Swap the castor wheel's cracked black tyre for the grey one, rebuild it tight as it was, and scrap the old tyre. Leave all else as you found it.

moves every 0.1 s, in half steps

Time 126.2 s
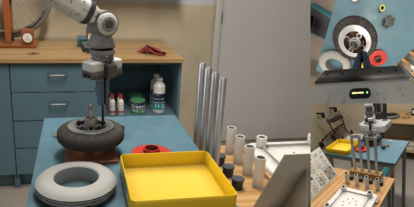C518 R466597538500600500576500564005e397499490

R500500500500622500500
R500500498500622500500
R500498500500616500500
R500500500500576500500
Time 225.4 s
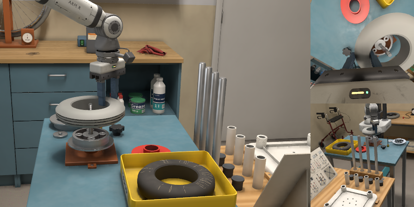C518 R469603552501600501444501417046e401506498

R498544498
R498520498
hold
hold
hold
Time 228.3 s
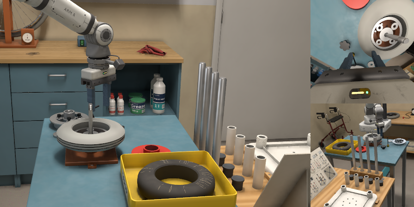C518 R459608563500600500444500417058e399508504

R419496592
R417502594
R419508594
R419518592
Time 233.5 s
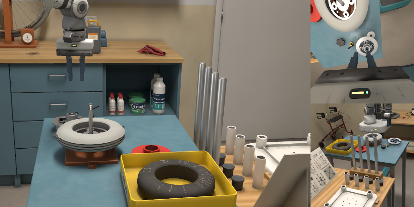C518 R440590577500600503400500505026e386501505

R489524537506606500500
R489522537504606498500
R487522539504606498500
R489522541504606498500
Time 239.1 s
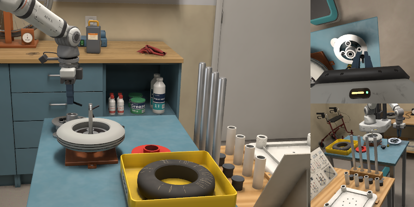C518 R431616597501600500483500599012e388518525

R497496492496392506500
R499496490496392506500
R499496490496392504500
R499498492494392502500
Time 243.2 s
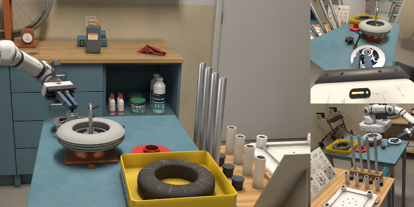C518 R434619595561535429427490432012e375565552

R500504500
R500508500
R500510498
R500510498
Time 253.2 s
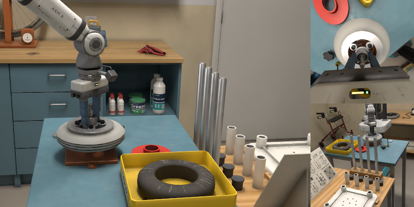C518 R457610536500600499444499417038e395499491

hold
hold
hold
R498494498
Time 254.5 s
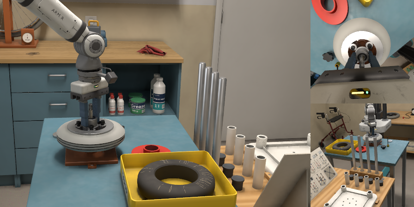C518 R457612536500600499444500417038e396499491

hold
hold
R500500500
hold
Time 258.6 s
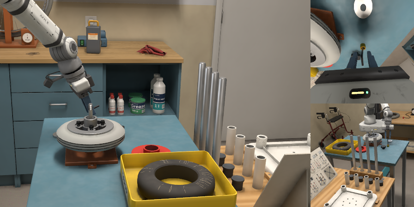C518 R452619578534593515458501591030e389507511

R514536505
R508520503
R502508502500500500470
hold
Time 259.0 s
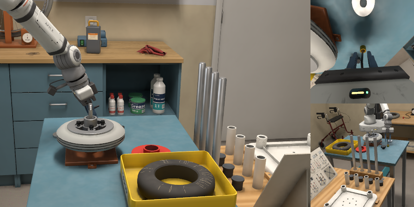C518 R454625579533593515458501591029e392510513

hold
hold
hold
hold
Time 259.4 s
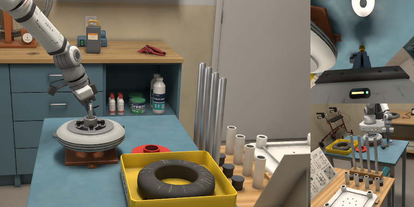C518 R454624579533593515458501591006e392510513

R502498498498500502500
R508496501491502519500
R512492505485502537500
R515488509479500548500
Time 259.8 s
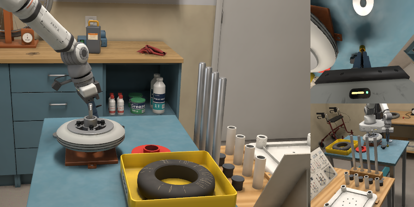C518 R456624579522597509459501591006e395513515

R513480507481498544500
R506462504488498529500
R502446500
R498440498
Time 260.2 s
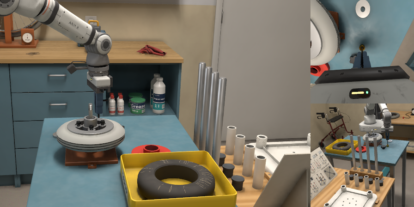C518 R458617580500600500458500591005e401520516

R498448500
R500470500
hold
hold
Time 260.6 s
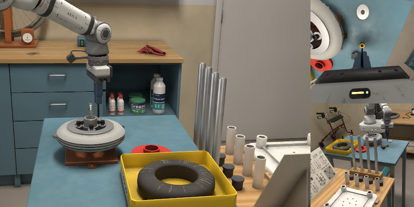C518 R457610580500600500458500591005e400517515

hold
hold
R498478496500492500500
R497456488500478500500
R494442470500446500500
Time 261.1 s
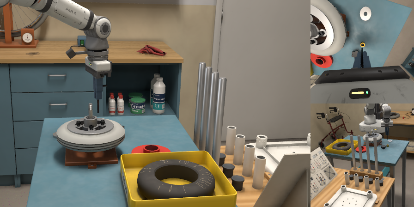C518 R457604579500600500449500586005e399515514

R490446453500418500500
R490456445498400500500
R488468441498392500500
R488480441498388500500
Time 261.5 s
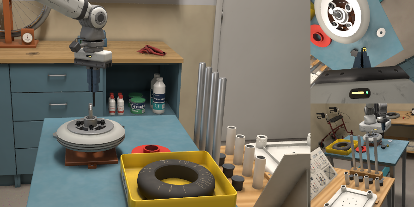C518 R455596567500600500405500531005e395506505

R490484441500388500500
R490488441500390500500
R490492441498390500500
R488494441498388500500
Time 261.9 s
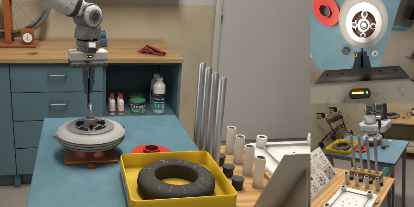C518 R453594555500600500411500454005e391499497

R488496441500388498500
R488498441500390500500
R490498441500390500500
R490500443498392500500
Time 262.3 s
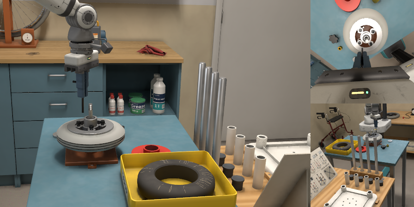C518 R450594543500600500470500405005e387494490

R490502447500398498500
R491504459500420500500
R494506470498444500500
R499510486498472500500
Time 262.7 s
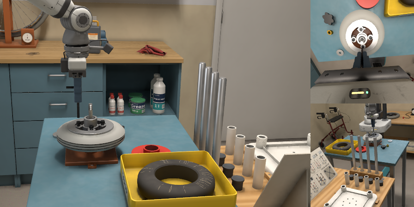C518 R449595535500600500521500402005e384491485

R500514496500490500500
hold
R500504500
R500500500
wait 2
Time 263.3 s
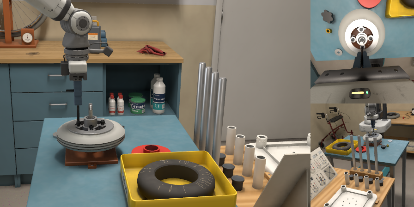C518 R449596535500600500522500402005e385492485

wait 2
R500502500
R500504498
R500508498
R500508500
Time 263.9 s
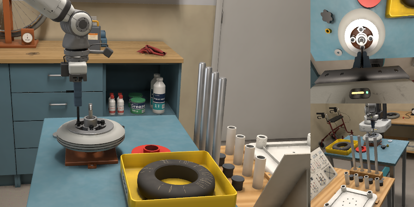C518 R449597534500600500522500402005e385492485

R500508500
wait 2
R502504500
R502502500500502500500
R502500500500522500500
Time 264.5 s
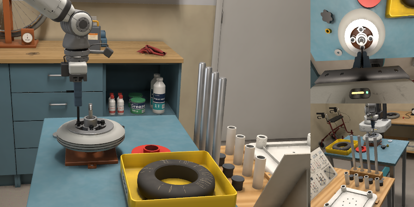C518 R449597534500600500522500402005e385492485

R500500500500544500500
R500500500500554500500
R500500500500556500500
R500500500500556500500
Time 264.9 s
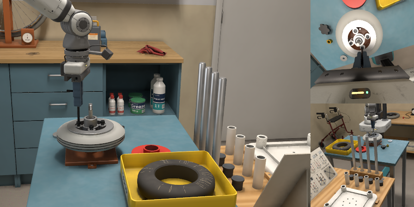C518 R449597535500600500487500401005e385492485

R500500500500556500500
R500500500500556500500
R500500500500558500500
R500500500500558500500
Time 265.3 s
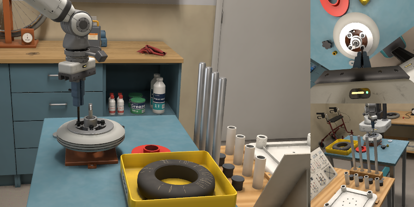C518 R449597534500600500454500411005e385492485

R500500500500556500500
R500500500500556500500
R500500500500554500500
R500502500500546500500
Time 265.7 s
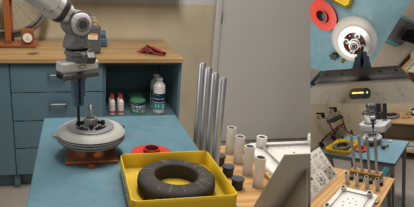C518 R449597534500600500419500441005e385492485

R500504500500534500500
R500506500500518500500
hold
hold
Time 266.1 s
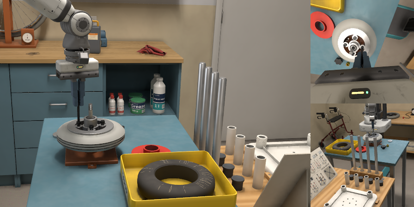C518 R449597534500600500411500455005e385492485

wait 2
R500504500
R500502500500496500500
R500502500500480500500
R500502500500462500500
R500502500500452500500
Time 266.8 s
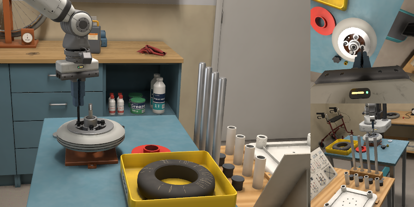C518 R449597534500600500417500444005e385492485

R500502500500450500500
R500502500500450500500
R500500500500452500500
R500500500500460500500
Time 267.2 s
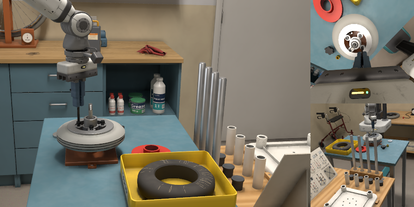C518 R449598535500600500442500419005e386492485

R500502500500468500500
R500502500500480498500
R500500500500504500500
hold
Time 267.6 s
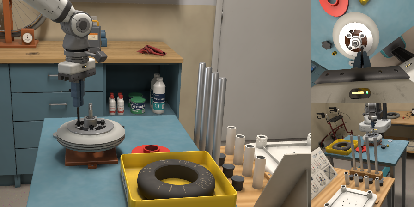C518 R449598534500600499451499413006e386492485

hold
hold
hold
R500500500502504498500
R500500500502508498500
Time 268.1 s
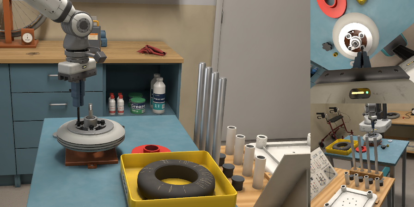C518 R449598534500600500448500414006e386492485

R500502502
R500504502
hold
hold
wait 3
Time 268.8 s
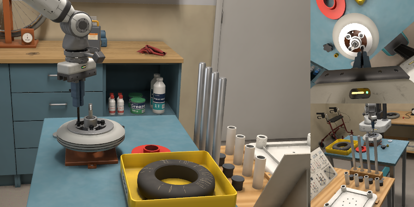C518 R449598534500600500446500416006e385492485

R500504500500510500500
R500504500500520500500
R500502500500524500500
R500498500500524500500
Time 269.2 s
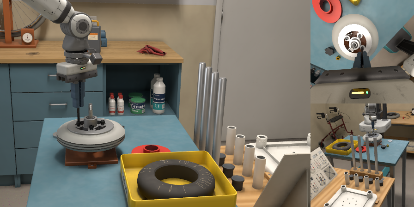C518 R449598534500600500435500424006e386492485

R500498500500526500500
R500498500500524500500
R500498500502514500500
hold
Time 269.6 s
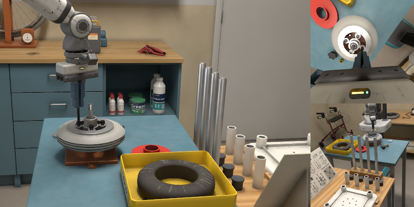C518 R449598534500600500426500433006e386492485

hold
hold
hold
R500500502500546500500
R500500502500592500500
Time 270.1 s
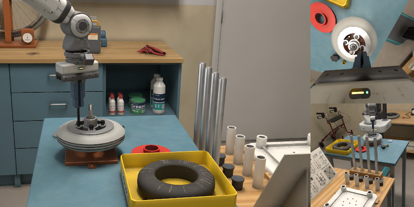C518 R449598534500600500414500450006e386492485

R500500500500616500500
R500500500502616500500
R500500500502616500500
R500500500502616500500
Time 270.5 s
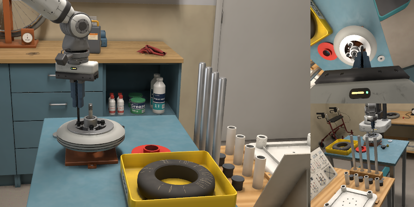C518 R449598534500600500404500529006e385492485

R500500500500618502500
R500500500500618502500
R500500500502616500500
R498500500502616500500
